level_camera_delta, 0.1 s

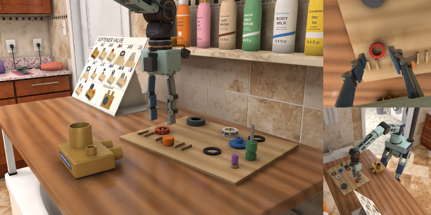R -4 240 845, 0 100 1, 74 0 -67, 57. Base. Camera 302, 0 25 97, 100 2 0

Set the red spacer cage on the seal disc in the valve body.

R499513500501500500500 B500500500
